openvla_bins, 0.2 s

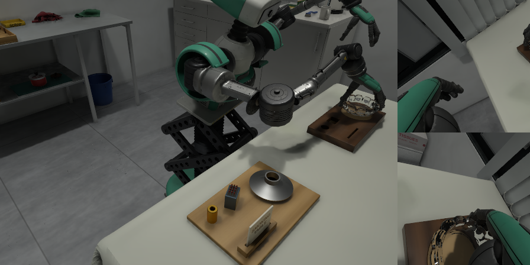R 578 -101 1025, -1 83 56, 100 2 -1, 96, tips 14 -17 120, 21 114 119, 4 108 125, -13 109 120, -28 103 103. L 661 -382 1183, -1 82 57, -79 -36 50, 96, tips 15 12 123, 21 -106 124, 4 -106 125, -13 -107 122, -28 -104 102. Base. Camera 1448, 1 -82 -57

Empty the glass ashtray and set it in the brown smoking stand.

128 132 130 128 128 128 255 128 128 128 128 128 128 128 128 128 128 128 128 128 128 128 128 128 128 128 128 128 255 128 128 128 128 128 128 128 128 128 128 128 128 128 128 128 128 128 128
